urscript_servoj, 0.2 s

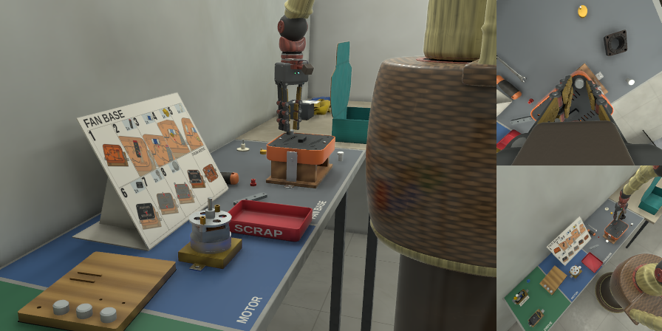R joints 33 39 34 77 0 30 -5, 549 -336 132, 0 0 -100, -47 -88 0, 31. Torso joints 413. Base. Camera -88 995 414, 49 -83 -27, -86 -51 0
servoj([0.5779, 0.6755, 0.5887, 1.3411, 0.0058, 0.5317, -0.0922])
rq_move(196)
set_torso([0.413])
set_base([0.000, 0.000, 0.0000])

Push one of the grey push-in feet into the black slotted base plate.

servoj([0.5774, 0.6691, 0.5860, 1.3440, 0.0064, 0.5406, -0.0997])
